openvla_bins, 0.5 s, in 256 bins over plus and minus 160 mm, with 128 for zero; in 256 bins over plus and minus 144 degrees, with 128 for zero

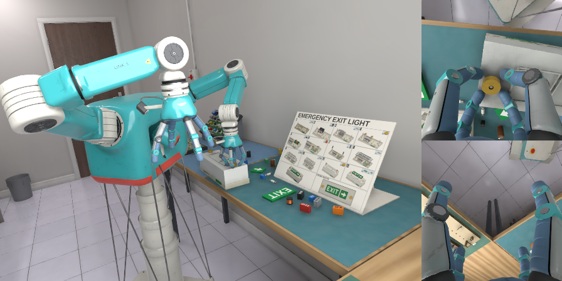R -62 22 652, 12 96 25, 84 -23 48, 126, tips 0 -73 123, 72 0 123, 0 72 123, -72 0 123. L 95 95 1167, 11 96 25, -97 5 23, 35, tips 0 24 123, 24 0 123, 0 -24 123, -24 0 123. Base. Camera 486, -11 -96 -25

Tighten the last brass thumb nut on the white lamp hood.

128 128 128 128 128 128 255 128 128 128 128 128 128 128 128 128 128 128 128 128 128 128 128 128 128 13 128 123 128 122 128 128 128 135 128 134 128 128 128 128 128
